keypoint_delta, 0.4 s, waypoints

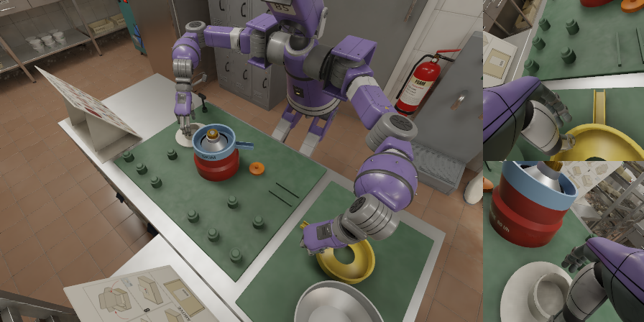R -238 651 747, 0 100 -1, -11 -1 -99, 86, tips 15 -4 124, 23 97 125, 6 97 125, -10 40 66. L 193 648 233, 25 97 -3, 96 -26 -12, 18, tips 15 -30 124, 24 -63 125, 6 -63 125, -10 -40 66. Base. Camera 1585, -3 77 64, 100 4 0

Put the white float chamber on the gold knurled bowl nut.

R500500500500500495501500504t500501500i500500500m500500500r500500500 L500539500501499500502500499t500500500i500500500m500500500r500500500 B500500500
